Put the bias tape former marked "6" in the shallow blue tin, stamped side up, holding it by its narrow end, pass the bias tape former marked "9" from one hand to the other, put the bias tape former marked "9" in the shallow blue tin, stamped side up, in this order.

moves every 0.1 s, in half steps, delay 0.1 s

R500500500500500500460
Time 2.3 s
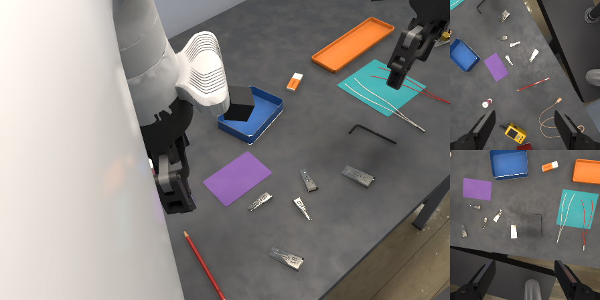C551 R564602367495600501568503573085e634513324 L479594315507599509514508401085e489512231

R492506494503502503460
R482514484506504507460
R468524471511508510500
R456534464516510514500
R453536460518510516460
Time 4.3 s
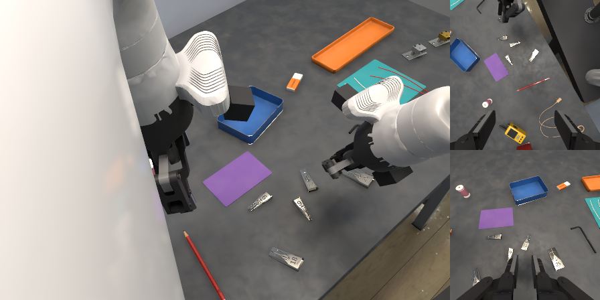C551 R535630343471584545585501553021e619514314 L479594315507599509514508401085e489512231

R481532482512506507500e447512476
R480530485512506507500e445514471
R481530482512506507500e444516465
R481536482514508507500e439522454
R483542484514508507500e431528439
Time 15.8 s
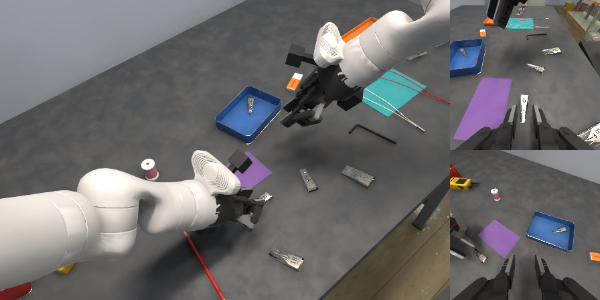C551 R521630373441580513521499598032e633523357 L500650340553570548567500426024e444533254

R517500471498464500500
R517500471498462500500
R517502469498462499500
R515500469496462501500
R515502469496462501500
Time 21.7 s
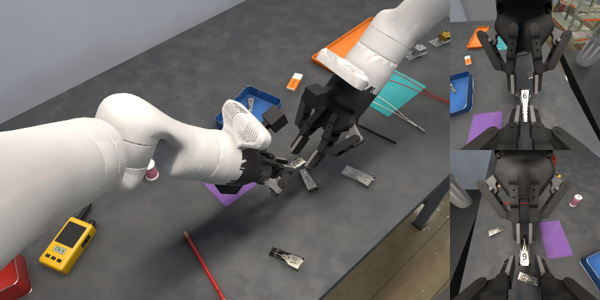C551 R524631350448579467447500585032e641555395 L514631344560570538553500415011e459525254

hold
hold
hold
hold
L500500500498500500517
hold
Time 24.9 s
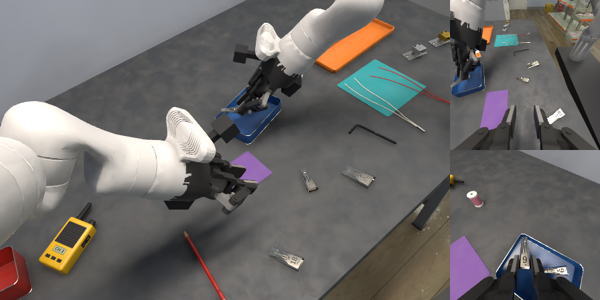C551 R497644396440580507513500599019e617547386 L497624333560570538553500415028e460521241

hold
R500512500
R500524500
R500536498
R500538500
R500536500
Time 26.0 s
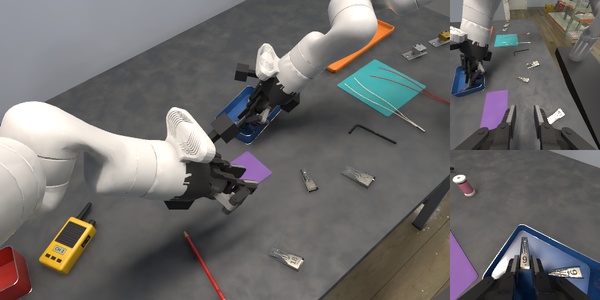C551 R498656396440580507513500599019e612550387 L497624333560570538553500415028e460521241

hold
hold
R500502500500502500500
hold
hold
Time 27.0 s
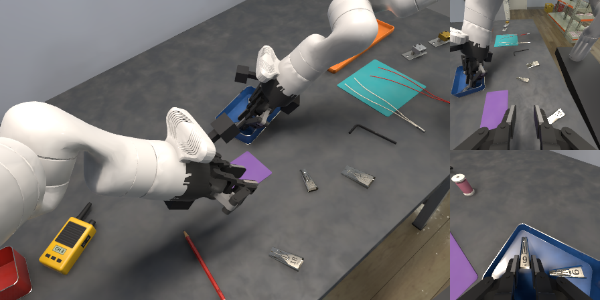C551 R497656396440580508513500599023e612550387 L497624333560570538553500415028e460521241

R500498500
hold
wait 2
R500488500
R500474500
R502454501
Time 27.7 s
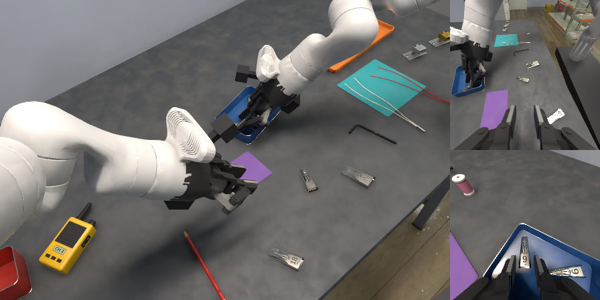C551 R498655396440580508513500599029e612550387 L497624334560570538553500415028e460521241

R508440500
R512424499
R517422496
R520430499
R518446499
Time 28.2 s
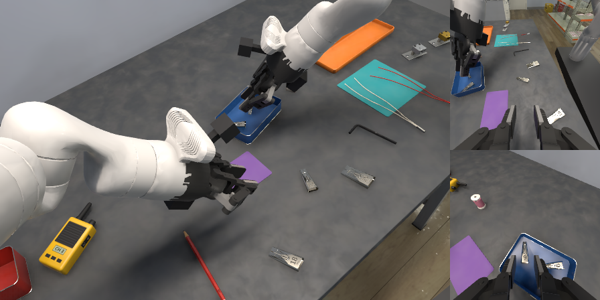C551 R500637395440580508514500599029e621544384 L497624333560570538553500415028e460521241

R514464498
R510478498
R504490499
hold
hold
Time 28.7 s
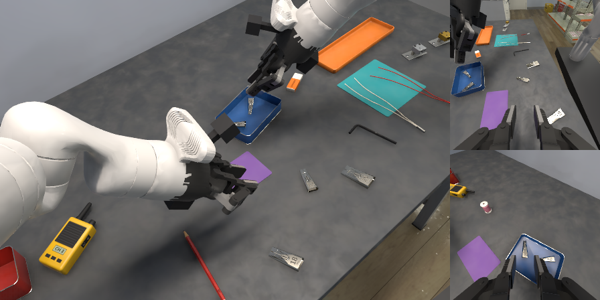C551 R504628395440580508513500599029e626540381 L497624333560570538553500415028e460521241

hold
hold
hold
hold
hold
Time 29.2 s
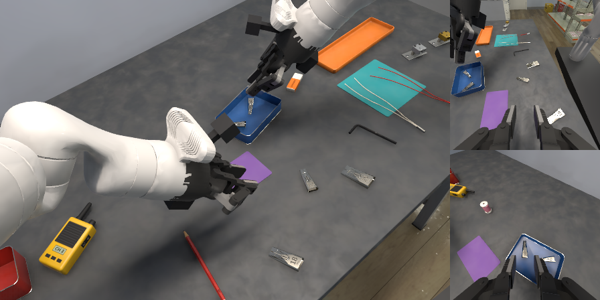C551 R504628395440580508513500599029e626541382 L497624333560570538553500415028e460521241

hold
hold
hold
hold
hold
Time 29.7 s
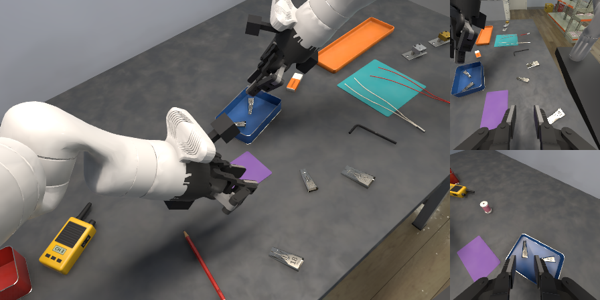C551 R504628395440580508513500599029e626541382 L497624333560570538553500415028e460521241

done
